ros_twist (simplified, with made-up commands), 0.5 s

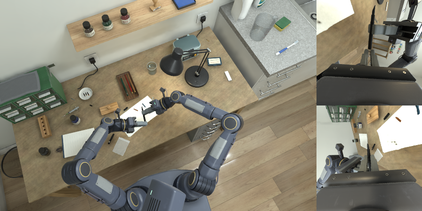R 510 -7 167, 2 87 -50, 0 -50 -87, 9. L 444 10 166, -2 -86 -50, -2 -50 86, 7. Base. Camera 27 13 1416, 37 -8 -92, -25 -97 -2

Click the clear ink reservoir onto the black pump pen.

right_twist: {linear: {x: 0.000, y: 0.000, z: -0.001}, angular: {x: 0.00, y: 0.00, z: 0.01}}
right_gripper: {position: 0.000}
left_twist: {linear: {x: -0.001, y: 0.000, z: -0.001}, angular: {x: 0.00, y: 0.00, z: 0.00}}
left_gripper: {position: 0.000}
cmd_vel: {linear: {x: 0.000, y: 0.000}, angular: {z: 0.000}}
